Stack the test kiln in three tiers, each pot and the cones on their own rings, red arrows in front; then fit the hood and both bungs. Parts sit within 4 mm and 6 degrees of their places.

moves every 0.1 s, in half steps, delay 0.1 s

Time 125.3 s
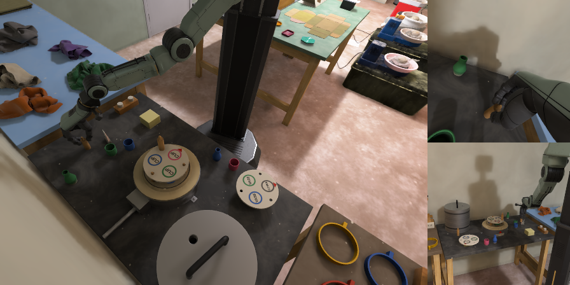C551 R381686397499600500407500463018t519536649i531572650m508572650r487548580e479605455

Rt500508499i499495499m500500499r500500499
Rt500509498r500500496
Rt501508498m500497499
R500498500i499495498r500500496
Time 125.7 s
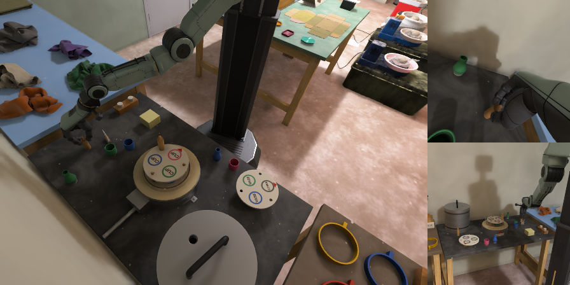C551 R381686397500600500407500463016t519538649i531571651m508572650r487549577e479605455

R502484499r500500497
R503464497500498500500t501508498r500500497
R512442493r500500497
R523428487500496500500t502509498m500497499r500501497
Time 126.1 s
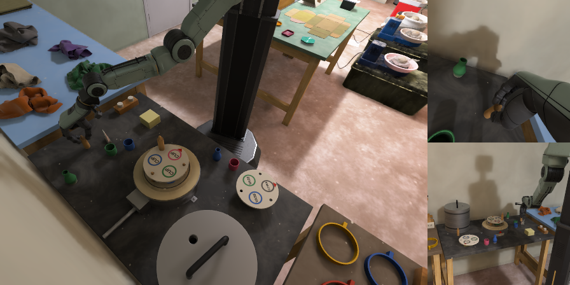C551 R381680397499600500407500462015t519538649i531571650m508572649r487549573e482608456

R541430477502492499500t502510497i499494498m500496498r500501497
R556438467502490499500i499493498r500501497
R572452459500486500500r500501497
R583464453499484498500m500496499r500501498
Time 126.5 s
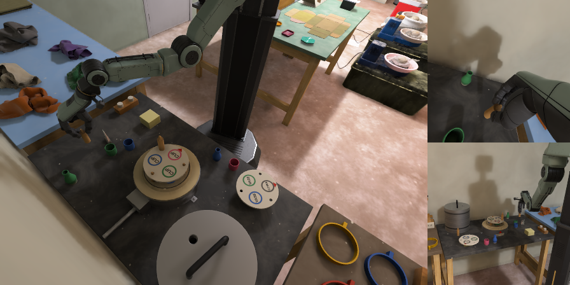C551 R391666391499600500410499457015t519538648i531571650m508572649r487550569e490614456

R589472450500484497500
R589474450502484499500
R587474449502484499500r500501499
R587474449500484497500
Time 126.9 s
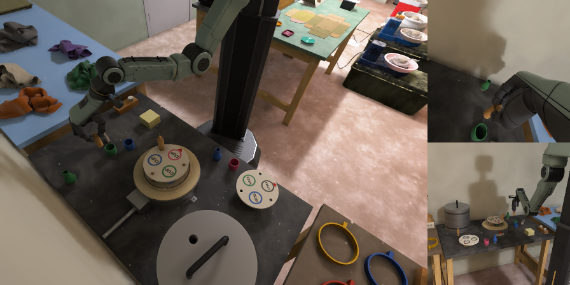C551 R411659381499600501416499446015t519538648i531571650m508571650r487551568e500620454

R587474449499484498500
R590474449499484498500
R590474449500484497500
R587474449502484499500
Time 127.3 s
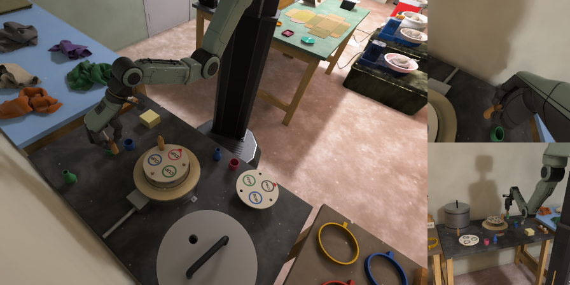C551 R431653369499600500423499436015t519538648i531571650m508571650r486552567e508622452

R587474449500484500500
R586474450499484498500
R583474453500484497500
R580476455500484497500
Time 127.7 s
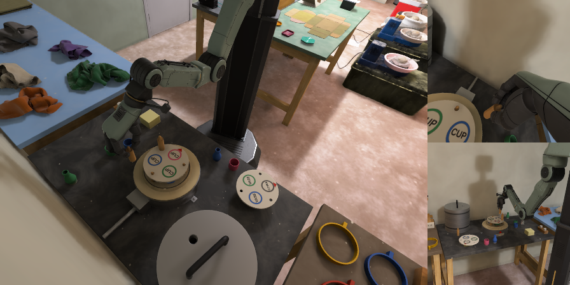C551 R450647358499600500431499427015t519538648i531571650m508571650r486552567e514622448

R565484462500488500500
R547490472500492500500
R530504483500494497500
R515518493
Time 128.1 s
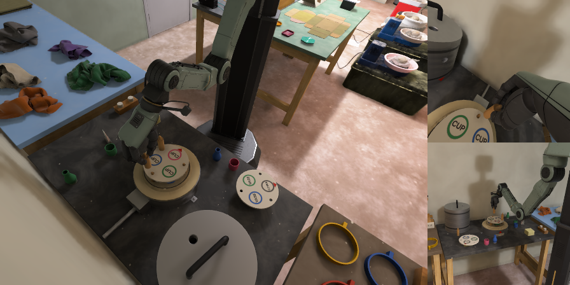C551 R463644351499600500438500422015t520538648i531571650m508571650r486552567e517622445

R504516499
R500504500
hold
hold
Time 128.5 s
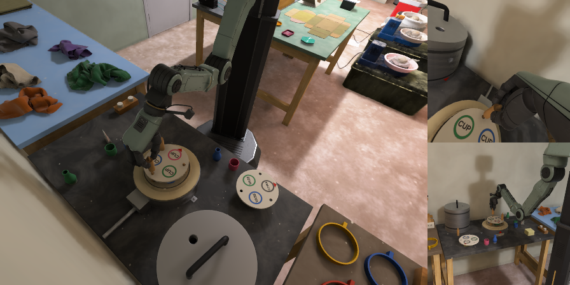C551 R464647350500600501438500421015t520538648i531571650m508571650r486552567e518622446

hold
R499510498498500501500
R497522500498500504500
R498526501
R500524500
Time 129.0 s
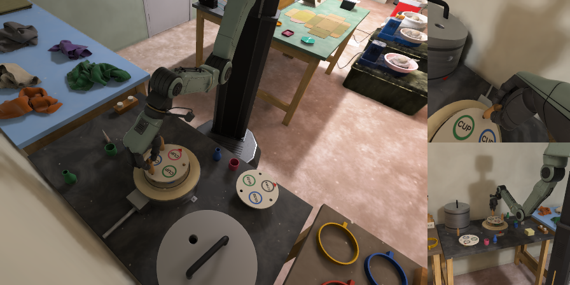C551 R464651350498600500438499421015t520538648i531571650m508571650r486552567e518623447

R500520500
R500512500t501508498i499495498m500497499
R500506500t500503500i500498500m500499500
R500502500t500499500i500501500m500501500
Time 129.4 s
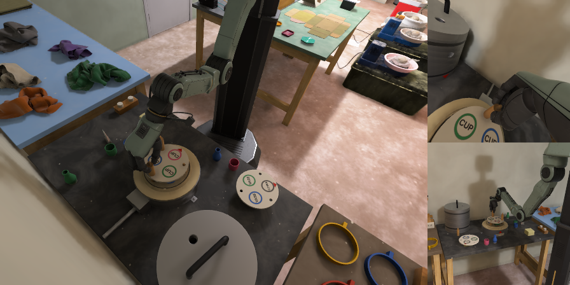C551 R464654350498600500438499421016t519537649i531571650m508572650r486552567e519624448

hold
R500500500t500499500i500501500m500501500
Rt500499500i500501500m500501500
Rt500497500i500503500m500503500
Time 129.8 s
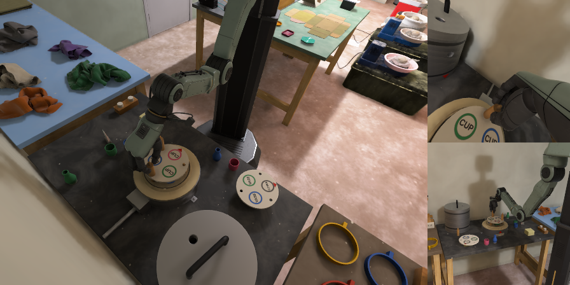C551 R464654350498600500438499421019t519535649i531573651m508573650r486552567e519624448

Rt500494500i500508500m500508500r500499504
Rt500494500i499509500m500508500r500499506
Rr500499506
Rt501500500r500499506
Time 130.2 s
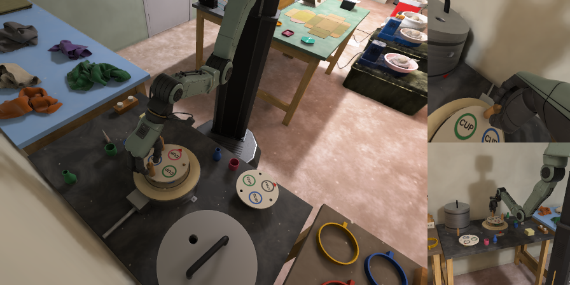C551 R464654350498600500438499421034t519529649i531582651m508581650r487550573e519624448

R500496500i500500499r500499506
R500482500t500498500i500503500m500503500r500498505
R501466502t500496500i500504500m500505500r500499503
R507452502500498500500t500496500
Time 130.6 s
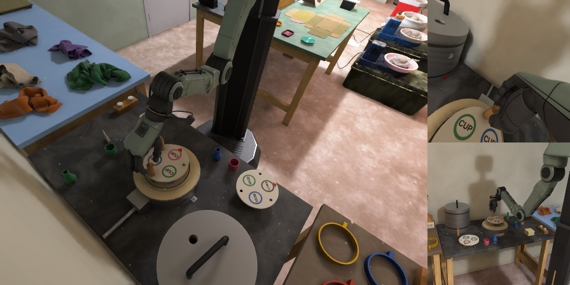C551 R464650350498600500438499421038t519528649i530585650m508585650r487548579e519624447

R516444507501494502500
R535454515500490503500
R553470521501486504500
R573488528502480506500
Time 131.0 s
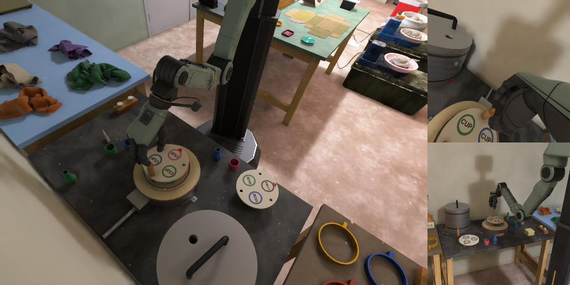C551 R471640353496600499444497417042t519526649i530586650m508587650r487548580e521625448

R588504534501476507500
R595516536501474507500
R596522532501472507500
R600526527501472507500
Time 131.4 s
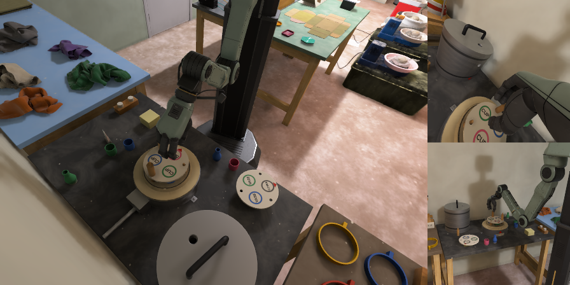C551 R491642360489599498461494408042t519526649i530586650m508587650r487548580e531631460

R600526521504470507500
R597526511502468509500
R594528501502466509500
R589528489501466507500
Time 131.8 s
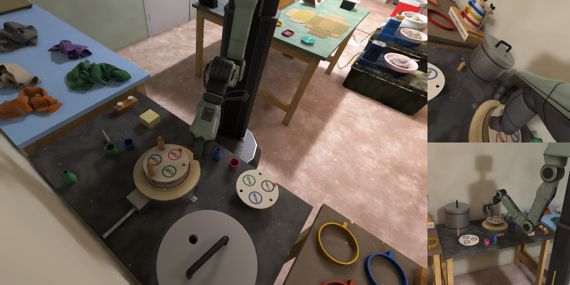C551 R512648363482598496485493401042t519526649i530586650m508587650r487548580e538635469

R582528474501466507500
R572528459500466510500
R566528445500466510500
R558528432499466508500
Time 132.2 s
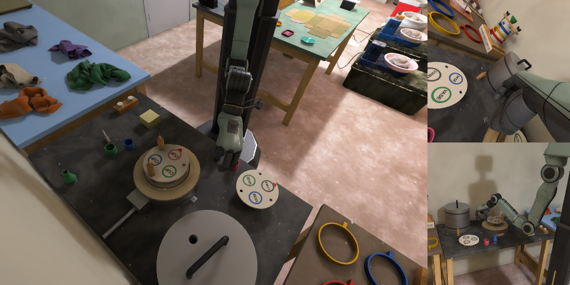C551 R529654354476597491512494401042t519526649i530586650m508587650r487548580e541634467

R549526421499468508500
R538524411499468508500
R532524406499470508500
R528522405499472506500
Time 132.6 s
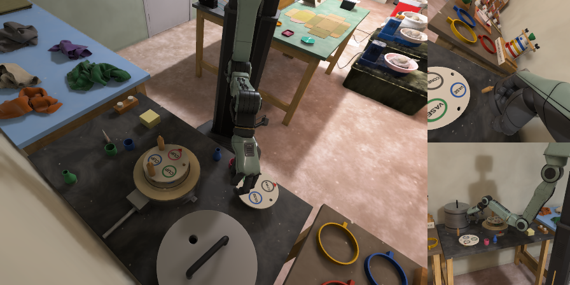C551 R538660335472595486536497407042t519526649i530586650m508587650r487548580e542629452

R522520404499472506500
R517518408498474507500
R514518413497478505500
R509526426498482504500
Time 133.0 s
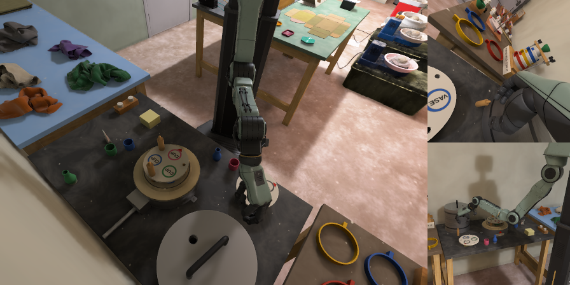C551 R543665315470593480553499415042t519526649i530586650m508587650r487548580e542619434

R506534441498484504500
R504534463497490503500
R500530482497496500500
R498518494
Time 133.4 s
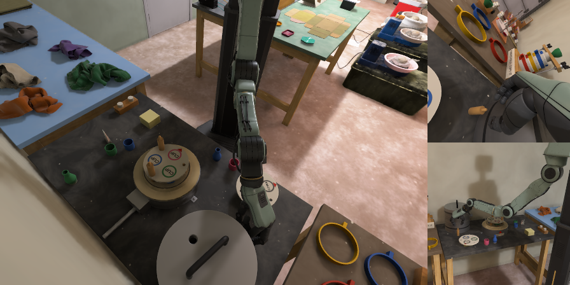C551 R545672306470593478560500420042t519526649i530586650m508587650r487548580e542612426

hold
hold
hold
R500500500
hold
